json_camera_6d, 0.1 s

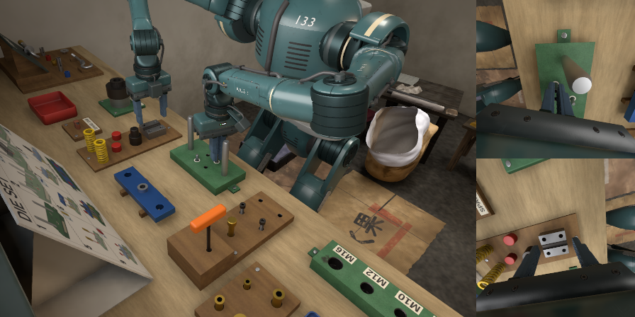R -246 -122 972, -8 79 61, 76 -35 55, 64. L -54 -9 871, -7 79 61, -88 24 -41, 6. Base. Camera 573, 7 -79 -61
{"right": {"position": [-0.246, -0.122, 0.972], "rotation": [-0.643, -0.504, 0.577, 0.762, -0.346, 0.547], "gripper": 0.064}, "left": {"position": [-0.054, -0.009, 0.871], "rotation": [0.472, 0.564, -0.677, -0.878, 0.237, -0.415], "gripper": 0.006}, "base": [0.000, 0.000, 0.000]}

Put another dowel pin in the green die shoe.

{"right": {"position": [-0.246, -0.122, 0.972], "rotation": [-0.643, -0.504, 0.577, 0.762, -0.347, 0.547], "gripper": 0.064}, "left": {"position": [-0.053, -0.008, 0.871], "rotation": [0.472, 0.564, -0.677, -0.878, 0.237, -0.415], "gripper": 0.021}, "base": [0.000, 0.000, 0.000]}
